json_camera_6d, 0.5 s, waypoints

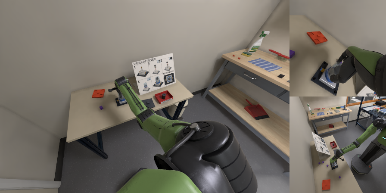R -206 -22 828, -1 67 74, -43 -67 60, 31, tips 18 15 125, 16 78 126, 6 44 70, -10 40 63. Head -38 48. Camera 1544, 0 -67 -74
{"arm": {"position": [-0.206, -0.022, 0.828], "rotation": [-0.903, 0.317, -0.292, -0.431, -0.672, 0.602], "gripper": 0.031, "thumb": [0.018, 0.015, 0.125], "index": [0.016, 0.078, 0.126], "middle": [0.006, 0.044, 0.070], "ring": [-0.010, 0.040, 0.063]}, "head": [-0.664, 0.838]}

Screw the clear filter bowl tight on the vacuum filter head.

{"arm": {"position": [-0.196, -0.025, 0.831], "rotation": [-0.904, 0.317, -0.288, -0.428, -0.672, 0.604], "gripper": 0.040, "thumb": [0.017, 0.009, 0.124], "index": [0.014, 0.083, 0.126], "middle": [0.006, 0.044, 0.069], "ring": [-0.010, 0.041, 0.062]}, "head": [-0.661, 0.838]}
